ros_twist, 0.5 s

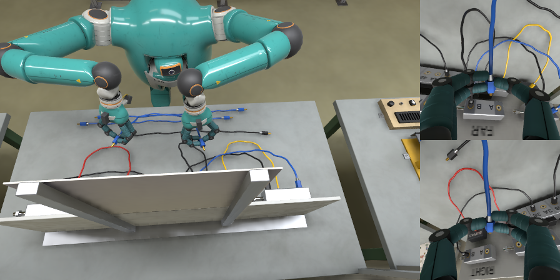R 480 -153 210, 31 -13 -94, 42 91 1, 9, tips 0 -14 130, 12 10 130, -12 13 132. L 509 118 221, 24 9 -97, -18 98 5, 7, tips 0 14 131, 12 -9 131, -12 -11 132. Base. Camera 847 102 931, -43 6 -90, 7 100 3

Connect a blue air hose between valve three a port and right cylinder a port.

right_twist: {linear: {x: 0.057, y: -0.092, z: 0.027}, angular: {x: 0.01, y: 0.00, z: 0.31}}
right_gripper: {position: 0.000}
right_thumb: {thumb_x: 0.000, thumb_y: 0.000, thumb_z: 0.000}
right_index: {index_x: 0.000, index_y: 0.000, index_z: 0.000}
right_middle: {middle_x: 0.000, middle_y: 0.000, middle_z: 0.000}
left_twist: {linear: {x: 0.103, y: -0.193, z: -0.053}, angular: {x: -0.02, y: 0.03, z: -0.38}}
left_gripper: {position: 0.000}
left_thumb: {thumb_x: 0.000, thumb_y: -0.004, thumb_z: -0.006}
left_index: {index_x: 0.000, index_y: 0.004, index_z: -0.004}
left_middle: {middle_x: 0.000, middle_y: 0.006, middle_z: -0.006}
cmd_vel: {linear: {x: 0.000, y: 0.000}, angular: {z: 0.000}}
